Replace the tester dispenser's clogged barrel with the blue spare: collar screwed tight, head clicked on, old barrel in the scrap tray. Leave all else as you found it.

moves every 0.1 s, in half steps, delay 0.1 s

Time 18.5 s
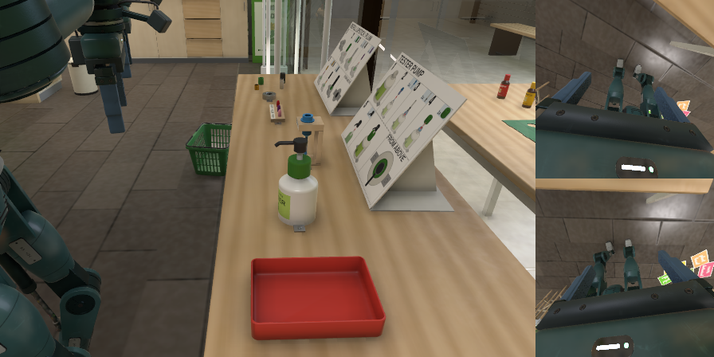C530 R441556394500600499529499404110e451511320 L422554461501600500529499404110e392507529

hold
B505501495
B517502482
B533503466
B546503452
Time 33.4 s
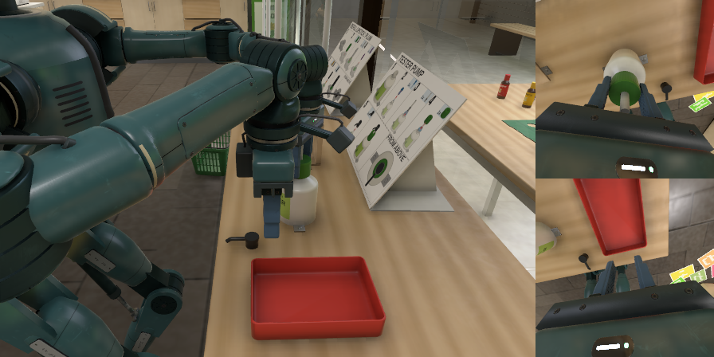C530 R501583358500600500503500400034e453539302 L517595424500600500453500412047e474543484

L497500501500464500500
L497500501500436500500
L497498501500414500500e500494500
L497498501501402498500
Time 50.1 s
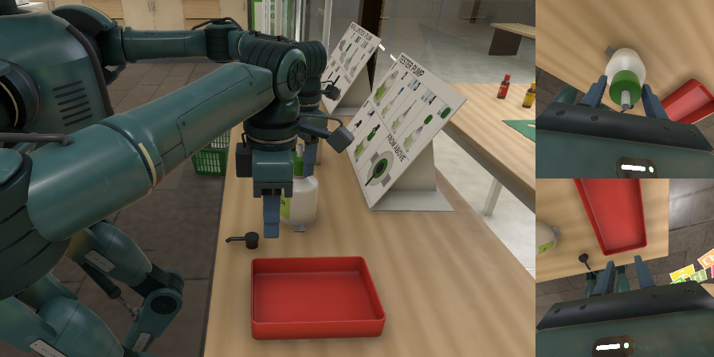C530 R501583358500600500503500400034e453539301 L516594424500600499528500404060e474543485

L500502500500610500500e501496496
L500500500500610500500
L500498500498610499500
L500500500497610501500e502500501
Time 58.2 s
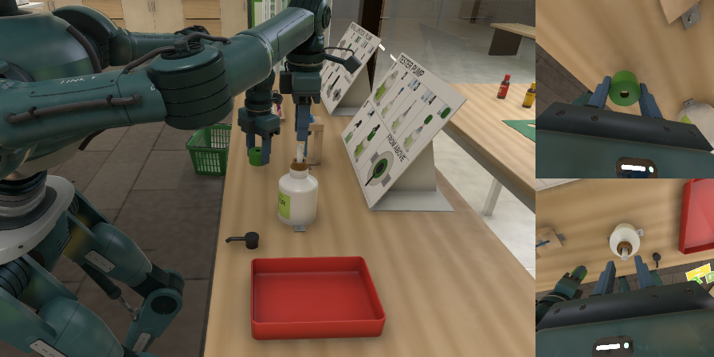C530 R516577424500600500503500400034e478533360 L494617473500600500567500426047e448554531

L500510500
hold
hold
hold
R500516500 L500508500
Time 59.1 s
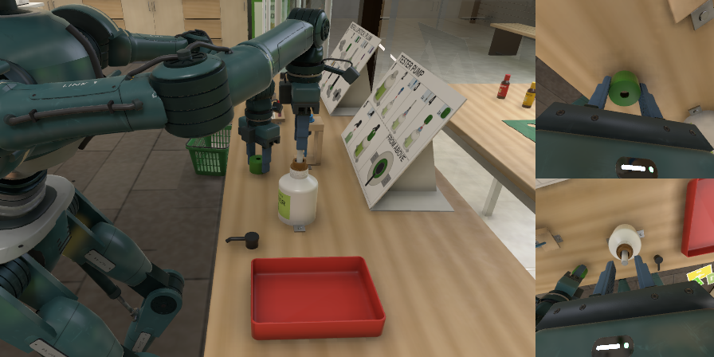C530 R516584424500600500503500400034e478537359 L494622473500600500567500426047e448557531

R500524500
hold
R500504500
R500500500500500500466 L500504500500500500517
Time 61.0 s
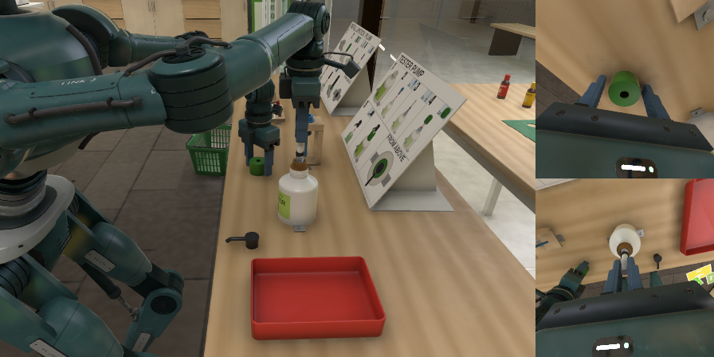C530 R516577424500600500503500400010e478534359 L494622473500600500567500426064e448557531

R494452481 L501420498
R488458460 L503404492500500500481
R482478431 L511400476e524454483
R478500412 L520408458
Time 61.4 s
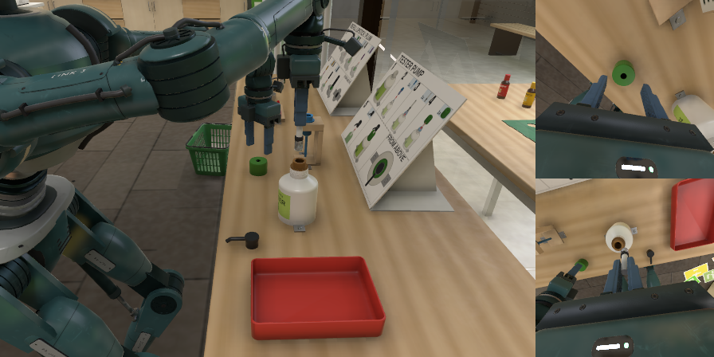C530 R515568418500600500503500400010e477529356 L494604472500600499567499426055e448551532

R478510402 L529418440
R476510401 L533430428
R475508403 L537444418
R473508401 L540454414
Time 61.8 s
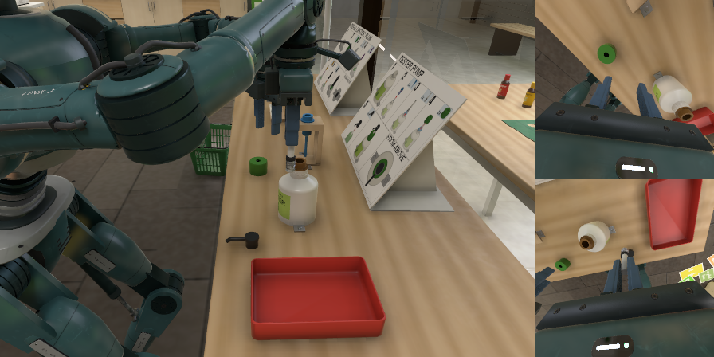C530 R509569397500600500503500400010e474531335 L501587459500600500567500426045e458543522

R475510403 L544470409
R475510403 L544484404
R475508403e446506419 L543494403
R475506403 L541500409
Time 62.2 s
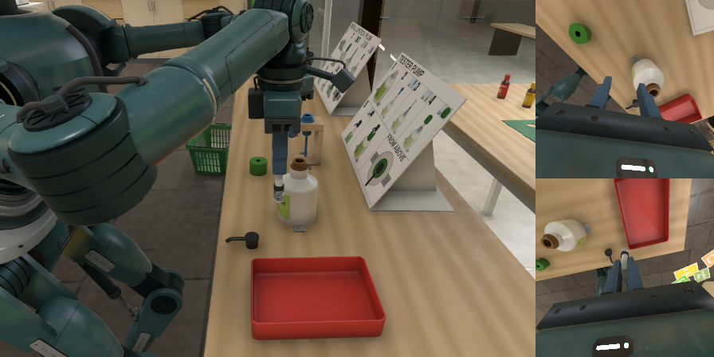C530 R504571376500600500503500400010e465534316 L510581439500600500567500426045e469539503

R474506404 L534502426
R474508404 L524502448
R475508405 L513500475
R478508409
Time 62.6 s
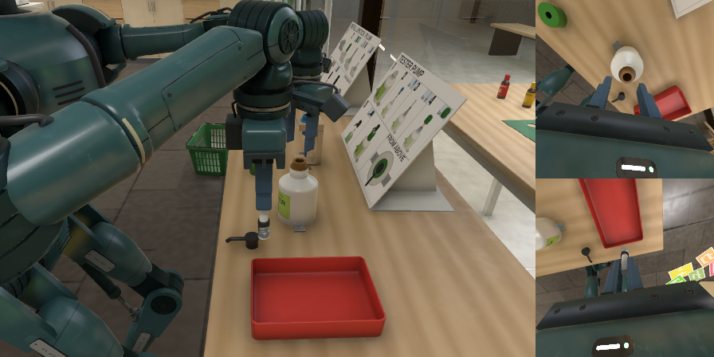C530 R497573352500600500503500400010e448537298 L516581424500600500567500426045e474538484

R481506429
R488504450 L500502500
R495502475
R498500492
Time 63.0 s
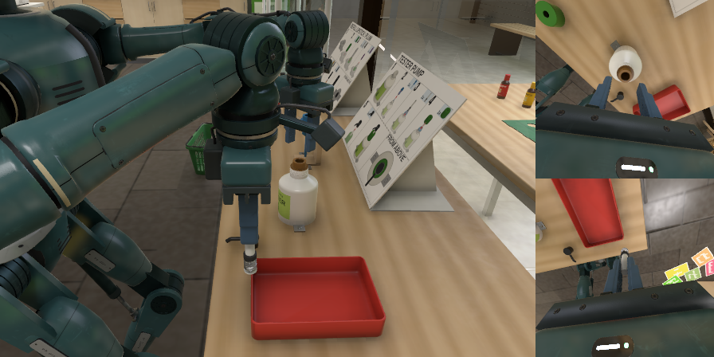C530 R495574340499600500503500400010e440539292 L516581424500600500567500426045e474538484

hold
hold
L503516499e500500500
L503532499
L502540501
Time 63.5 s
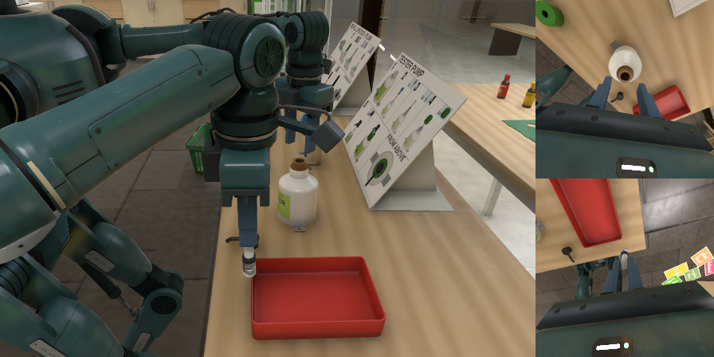C530 R494574340499600500503500400010e440539292 L517584424500600500567500426045e474539484

L500540500
L500532500
L500522500
L500510500
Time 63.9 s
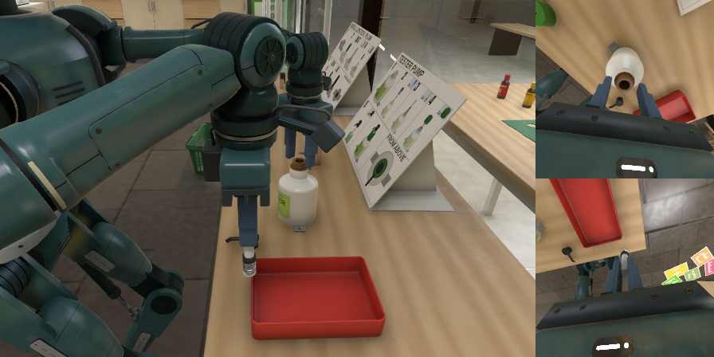C530 R494574340499600500503500400010e440539292 L517591424500600500567500426045e474542485

hold
hold
L500500500500502500471
hold
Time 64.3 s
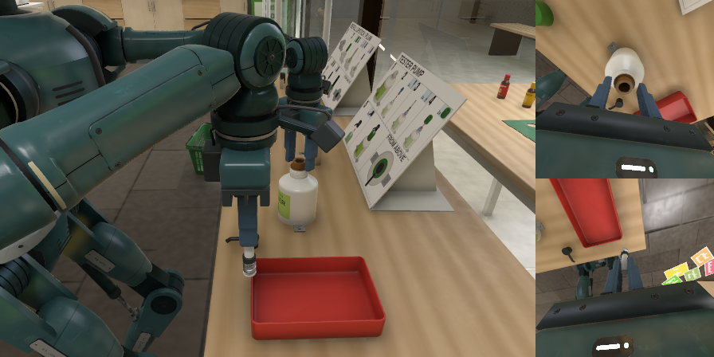C530 R494574340499600500503500400010e440539292 L517592424500600500567500426044e474543485

hold
hold
hold
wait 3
L500484500
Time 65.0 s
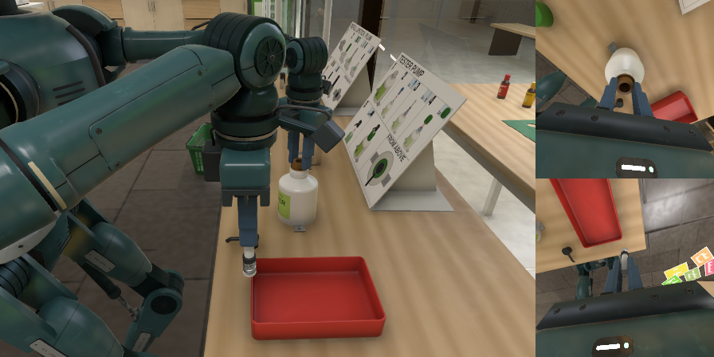C530 R494574340499600500503500400010e440539292 L517592424500600500566500425027e474543485

L500468500
L500452500
L500444500
L500430500
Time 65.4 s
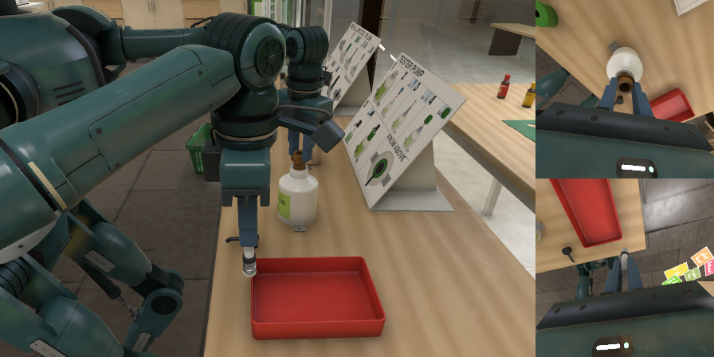C530 R494574340499600500503500400010e440539292 L517586424500600500566500425027e474540484

L500418500e497450486
L500412500
L499418497
L499440480495498494500
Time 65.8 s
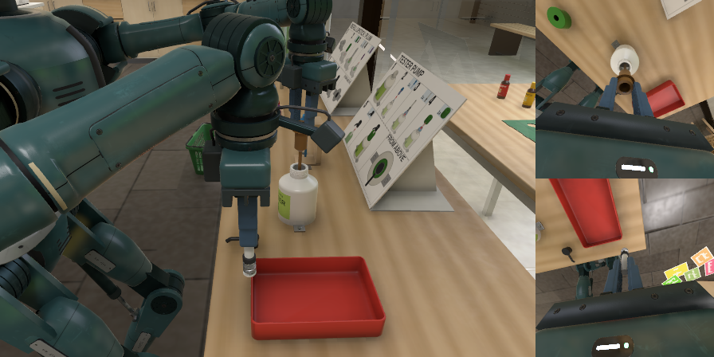C530 R494574340499600500503500400010e440539292 L517567424501600500566499425027e473529481

L500468458487496486500
L500502440480496479500
L501528428477496477500
L502538423474496475500
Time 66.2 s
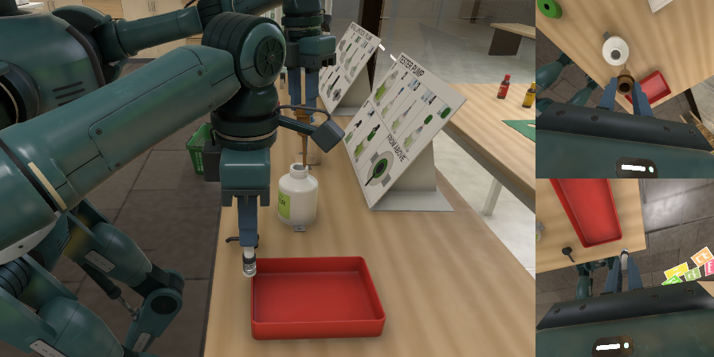C530 R494574340500600500503500400010e440539292 L517561416510599492567487427027e473528481

L501536421475496473500
L500536422475496473500e503528502
L498536421474496475500e503530499
L499536424472494473500e503532495
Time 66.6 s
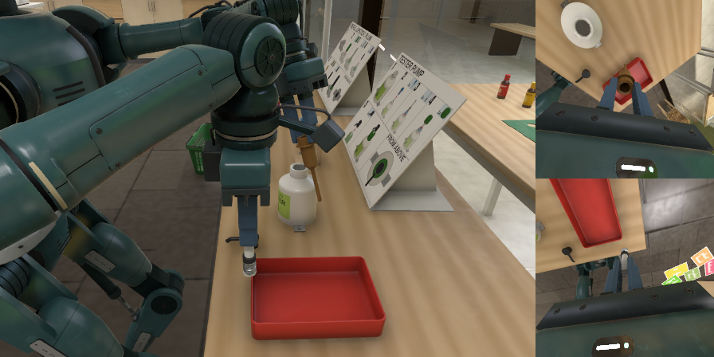C530 R494574340499600500503500400010e440539292 L517569399528592474564462434027e474535481

L499536424475494473500
L499534424475496473500
R500500500501500498500 L498532421475496473500
L499534424475496473500
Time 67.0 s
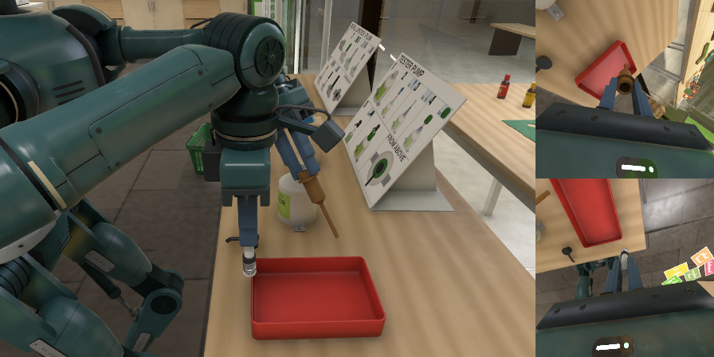C530 R494574340499600500503500400010e440539292 L516577382546578459557438446027e475542477

L498536428475496473500
L498546440478496475500
L499556453482496480500
L498556472e486568481
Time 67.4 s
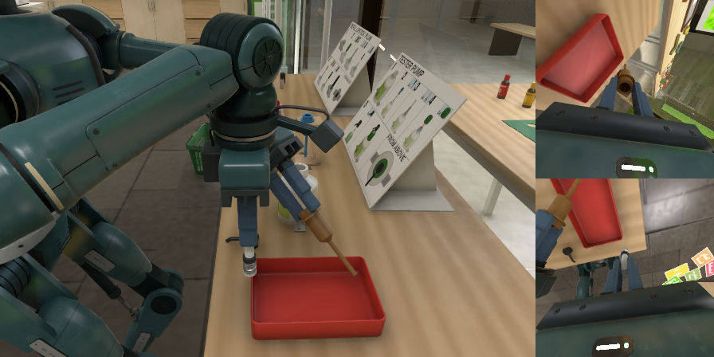C530 R494574341500600500503500400010e440539292 L515585367560560447545420460027e474554470

L499548487498500496500e487554491
R500500500 L499528497
L500510500
hold
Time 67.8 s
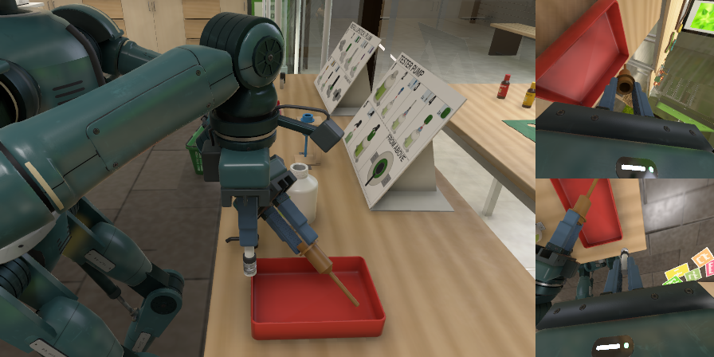C530 R495574341500600500503500400010e440539292 L515595363563555445541416464027e472564467

hold
hold
L502518501e493524503
L501536503500502500500e486544503
L499544502
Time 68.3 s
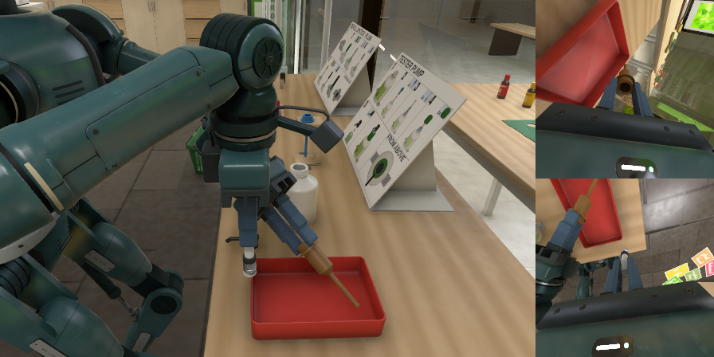C530 R494574340500600500503500400010e440539292 L515598363563555445541416464027e470569467

L499538502498502499500
L500532500
L502524501500500500540
L500512500500500500540
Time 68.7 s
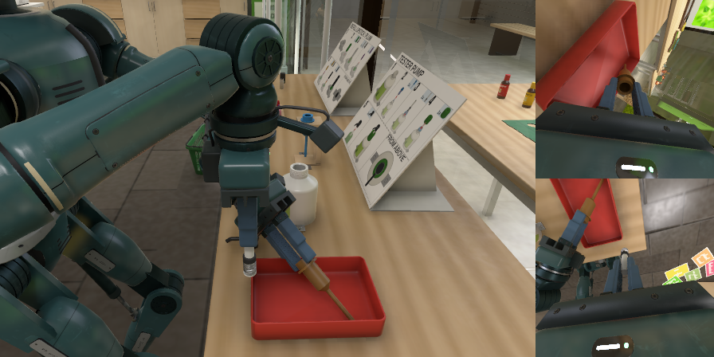C530 R494574340500600500503500400010e440539292 L515605363563554444540416464027e469573467

L498504499500500500540
L500500500500500500540
L500500500500500500534
hold
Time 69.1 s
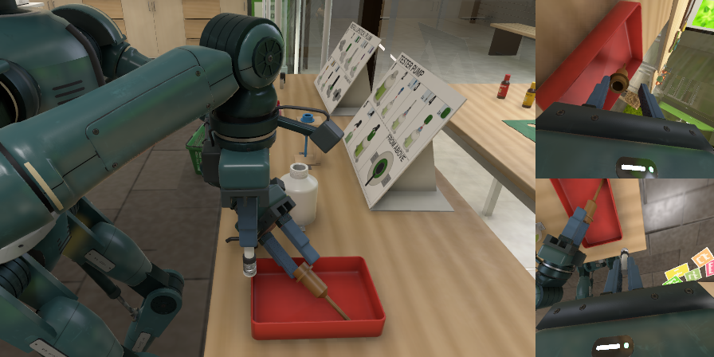C530 R494574340500600500503500400010e440539292 L515606363563554444540416464055e468574467

hold
hold
hold
hold
L488488511
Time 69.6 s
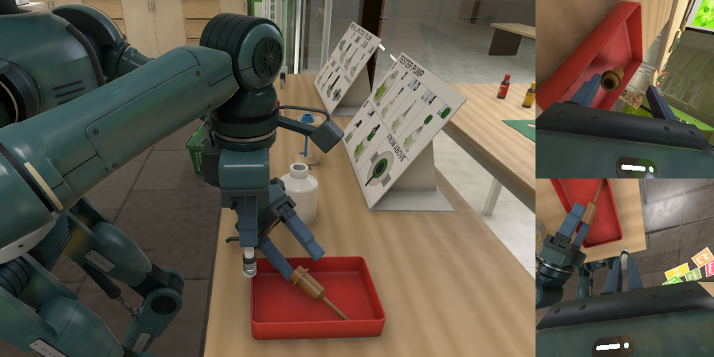C530 R494574340500600500503500400010e440539292 L515606363563554444540416464080e468574467

L475478522
L472472530e506490533
L471472531502500501480e508484535
L473470535502502504500e508480535
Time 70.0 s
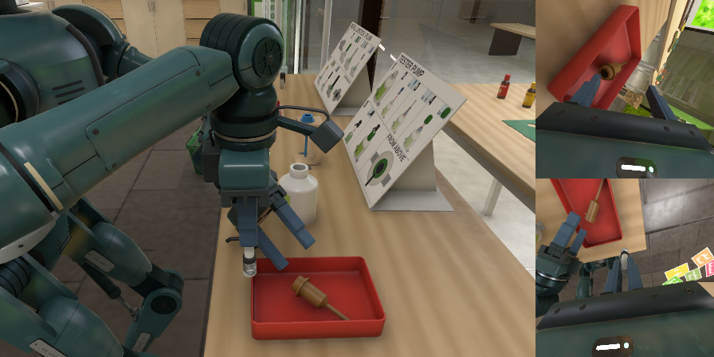C530 R494574340500600500503500400010e440539292 L511602367563554444540416464080e469573472

L479466544505502506500e508476542
L486458563510502510500e509460550
L490450578514502515500e510444560
L491446586516502519500e505440567
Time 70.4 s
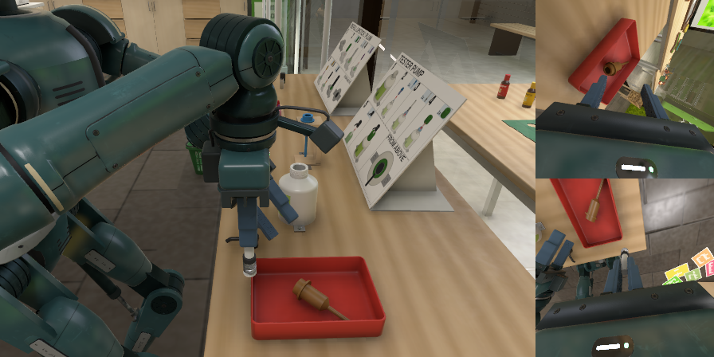C530 R494574340500600500503500400010e440539292 L506595378560559446543419460060e471568482

L492446592518502520500e500438568
L496450594518502520500e493442566
L499456597518504520485e486452566
L506466601519504518500e481456567
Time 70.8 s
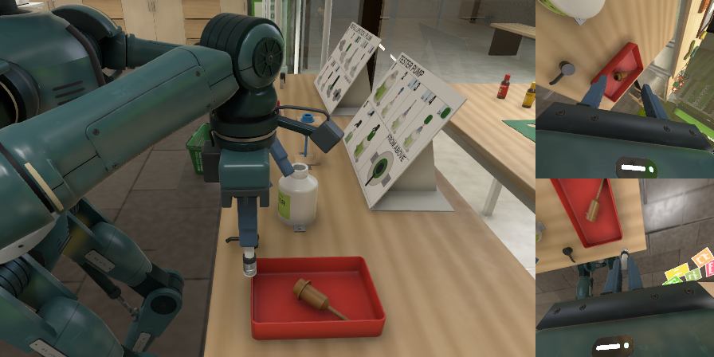C530 R494574340500600500503500400010e440539292 L504582400549574454554433449060e470553500

L511474604519504518500
L519484606518502520500
R502498504 L524494606518502520500
R508496520 L528502607518502520500
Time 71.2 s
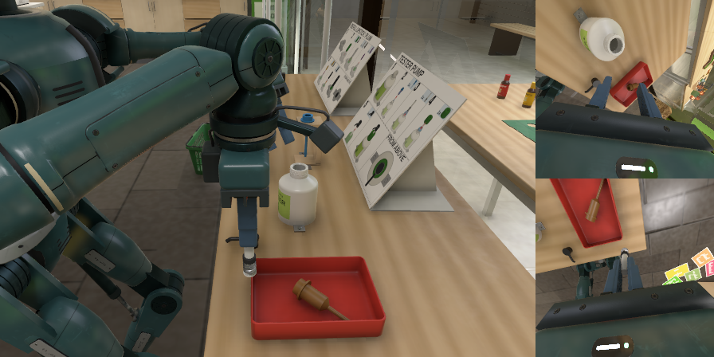C530 R494574340500600500503500400010e440539292 L507578422538586464560448439045e464547512

R516494537 L529506605516504519500
R522492559e546488532 L529508605516504519500e480488532
R526490571e554482542 L531508604517502517500e484484523
R523492562 L531506604517502517500e488486518
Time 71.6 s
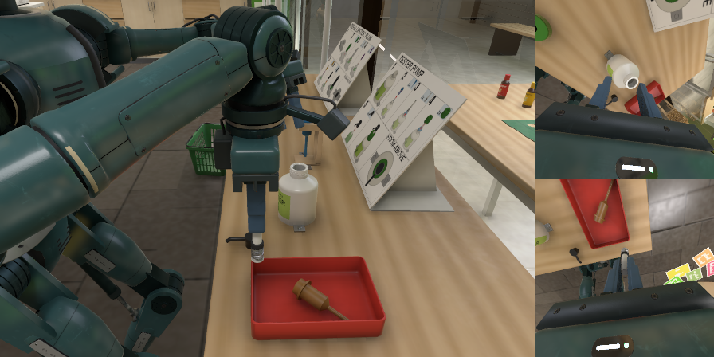C530 R498573348500600500503500400010e446538296 L513579442526593474564463433045e461546518

R517494543 L528506604517502517500
R509496523 L529506603517502517500
L529508603517502517500
L529506603517502517500
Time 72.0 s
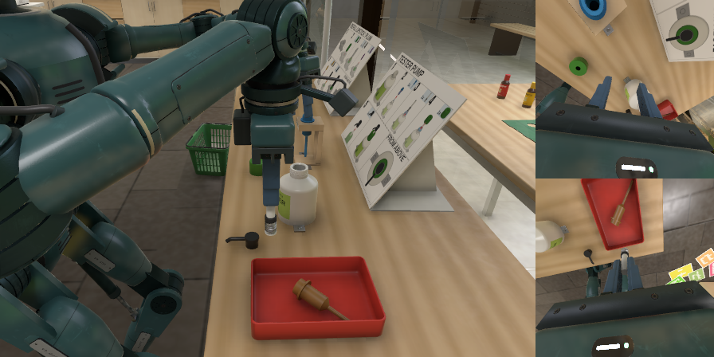C530 R501571358500600500503500400010e453535303 L521580468512598487567483428045e459543521

L527504599517502517500
L522504578515502513500
L516504555512502508500
L510500528
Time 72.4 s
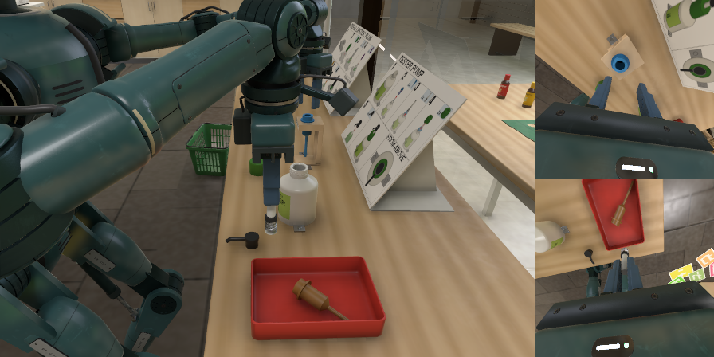C530 R501571358500600500503500400010e453535303 L526581486501600497567497426045e460541520

hold
L500500500
hold
hold
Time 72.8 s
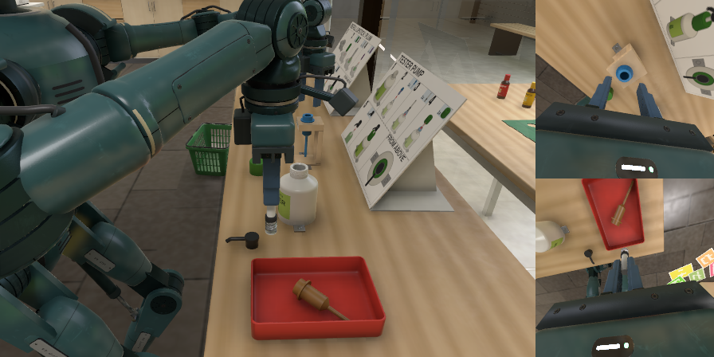C530 R501571358500600500503500400010e453535303 L527581489500600500566500425045e460541519

L501516503
Re500502500 L501534503e498508503
L502542501
L500538500
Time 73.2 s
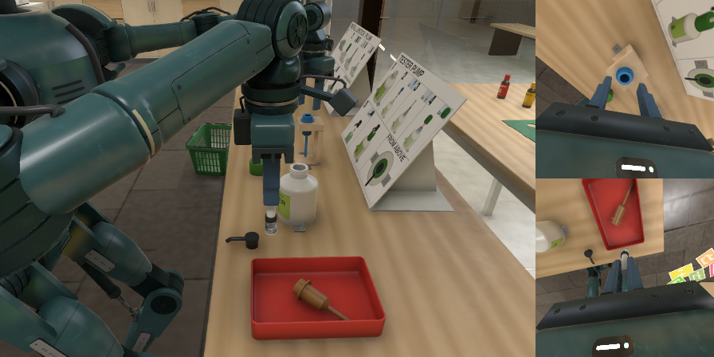C530 R501571358500600500503500400010e453535303 L527586490500600500566500425045e460543520

R500500500 L500532500
L500522500
L500512500
hold
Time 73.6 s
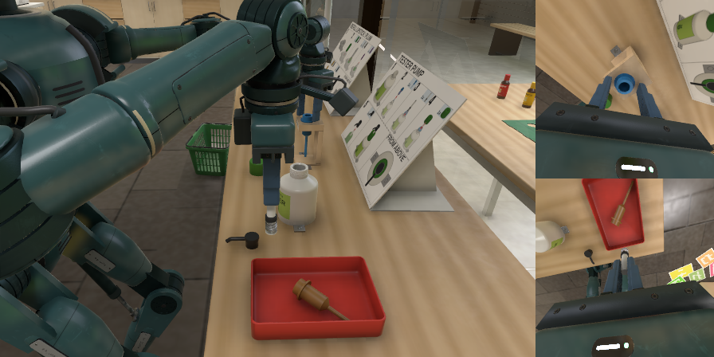C530 R501571358500600500503500400010e453535303 L527592490500600500566500425045e460545520

hold
L500498500500500500471
hold
hold
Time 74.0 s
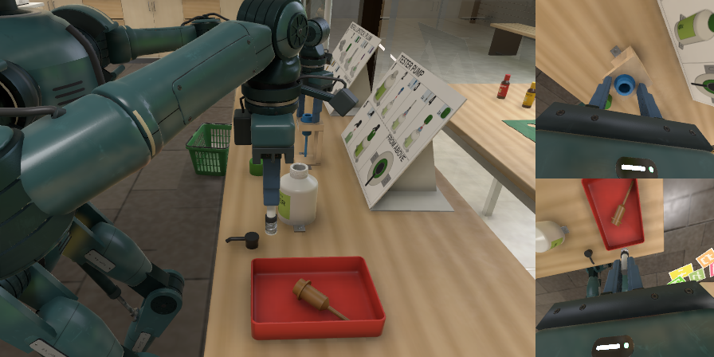C530 R501571358500600500503500400010e453535303 L527592490500600500566500425043e459545520

hold
hold
hold
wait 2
L501484498
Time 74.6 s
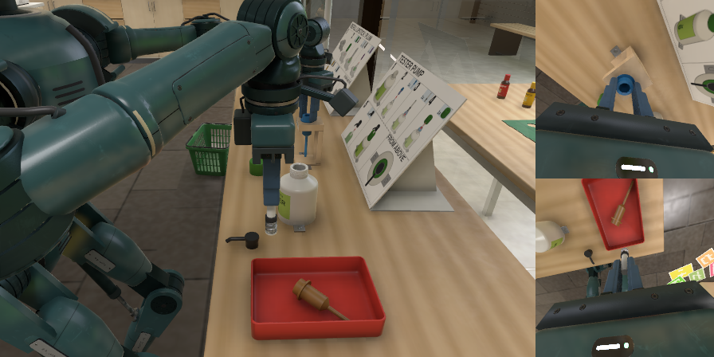C530 R501571358500600500503500400010e453535303 L527592490500600500566500425027e459545520

L501468498
L500452500
L500444500
L500430500
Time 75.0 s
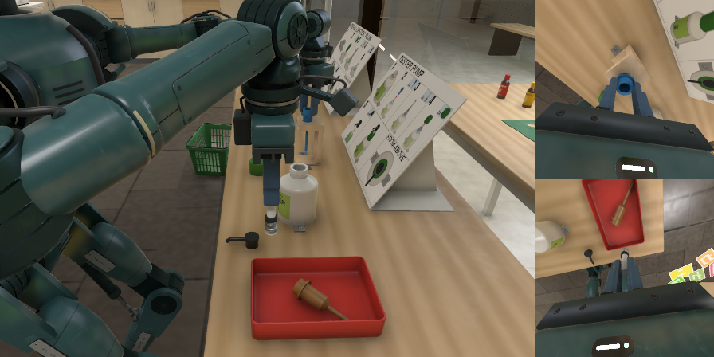C530 R501571358500600500503500400010e453535303 L527586489500600500566500425027e460543520

L500418500
L500412500e506454485
L499414494e506444480
L497426473e503446478
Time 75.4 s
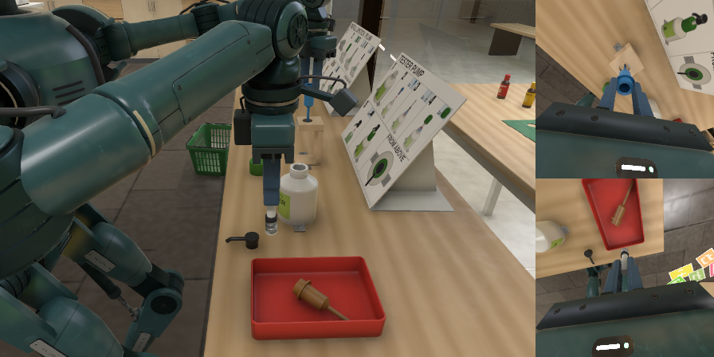C530 R501571358500600500503500400010e453535303 L527567489500600500567500425027e461532516

L492446448e507452473
L488470422e509464470
L487490406e514480466
L486500400
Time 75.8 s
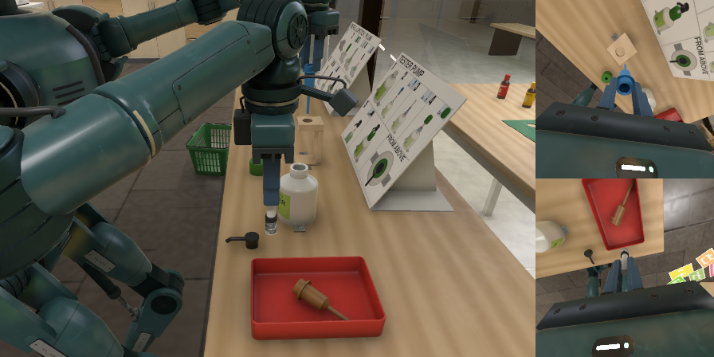C530 R501571358500600500503500400010e453535303 L525557476500600500567500425027e463524509

L485502398
L484502397
L484500397
L485500398
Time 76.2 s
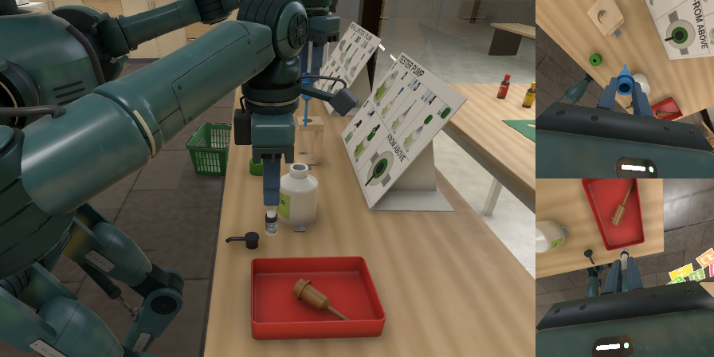C530 R501571358500600500503500400010e453535303 L522557457500600500567500425027e467524502

L485500398e515488435
L484500399
L484502407
L488522429
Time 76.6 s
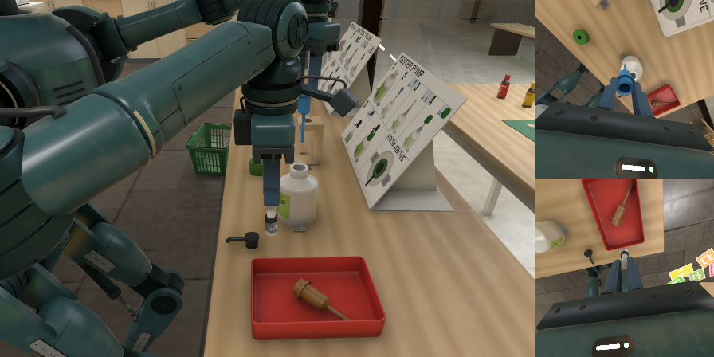C530 R501571358500600500503500400010e453535303 L518557432500600500567500425027e471522484

L494542459
L499556484
L501560496
L500562500
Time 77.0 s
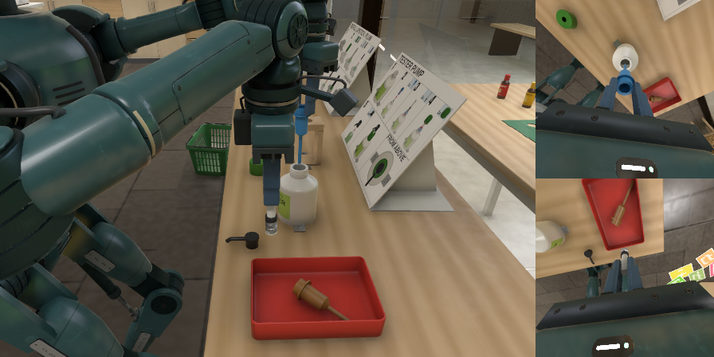C530 R501571358500600500503500400010e453535303 L517567424500600500567500425027e472528482

L500560500e504522508
L501552503
L500536500
L500520500
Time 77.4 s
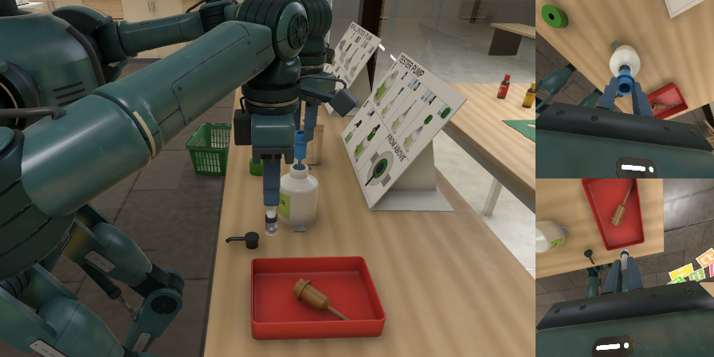C530 R501572358500600500503500400010e453536303 L517578424500600500567500425027e473531484

L500506500
hold
hold
hold
L500504500
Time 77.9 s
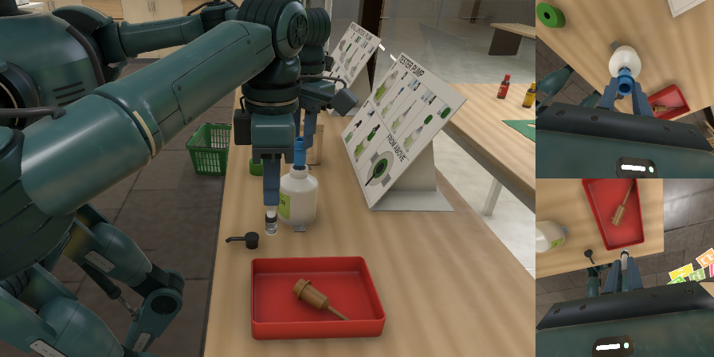C530 R501571358500600500503500400010e453536303 L517580424500600500567500425027e473533484

L500508500
L500514500
L498518499
L498524499
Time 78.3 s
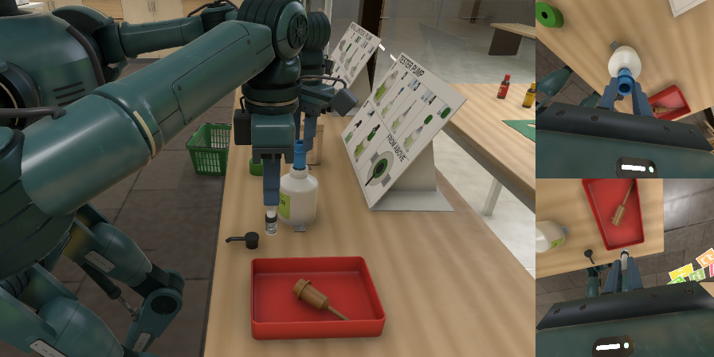C530 R501571358500600500503500400010e453536303 L517582424500600500567500425027e473534484

L499528502
L500532500
L502532501
L500526500
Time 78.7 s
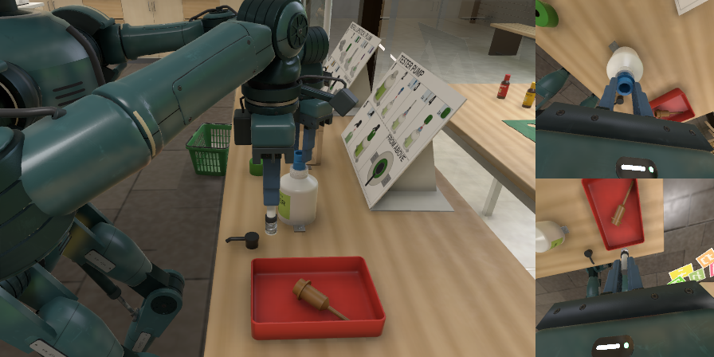C530 R501571358500600500503500400010e453536303 L517590424500600500566500425027e474538485

L500518500
L500510500
hold
hold
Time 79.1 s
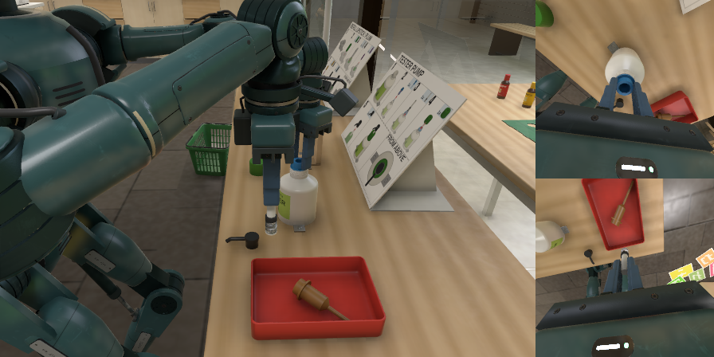C530 R501571358500600500503500400010e453536303 L517592424500600500566500425027e474539485

hold
L500500500500500500516
hold
hold
hold
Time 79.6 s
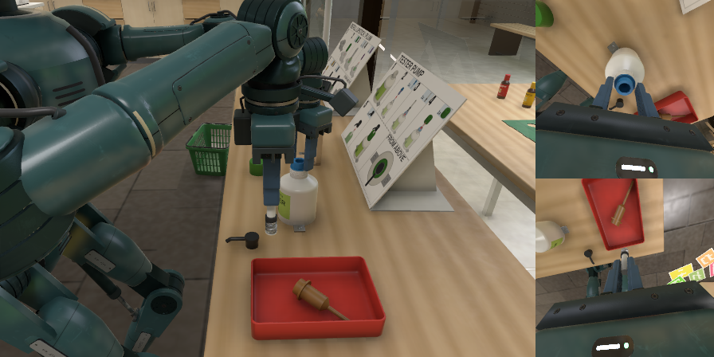C530 R501571358500600500503500400010e453536303 L517592424500600500566500425042e474539485

L500488500500496500500
L500468500500490500500
R504500512 L498450506500482500524
R508500537 L493444517501476498500
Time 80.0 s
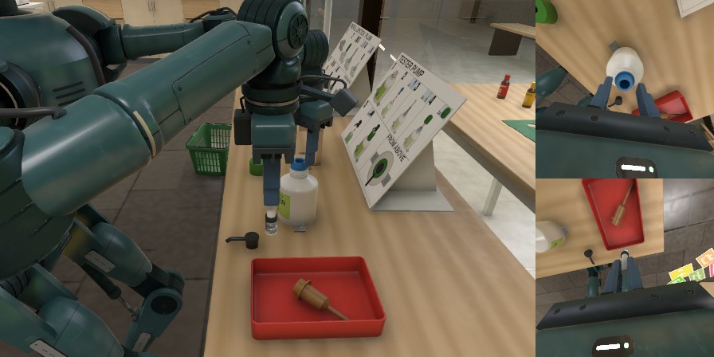C530 R501571358500600500503500400010e453536303 L517588424500600500570500429043e474538485

R515500563 L483458539500472500500e490470539
R519500589 L469486566500470500500
R523500601 L461510588500470500500
R524500606500498500500 L458516593502468501500
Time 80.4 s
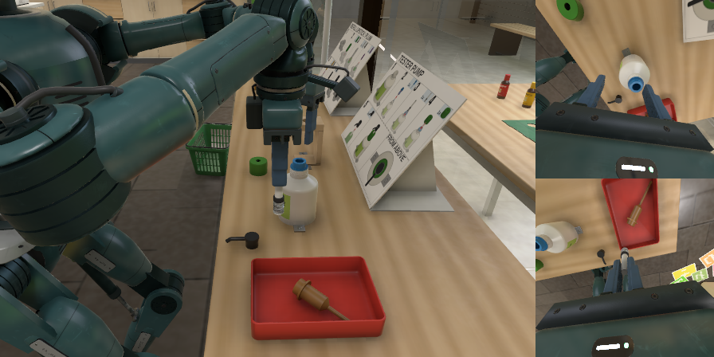C530 R505572373500600500503500400010e461534311 L512581435501600500584499445067e471533494

R525498605 L458516593502468501500
R525498602 L458516590502470501500
R523500604 L459520591500468500500e449506581
R523500604 L460528586500466500500
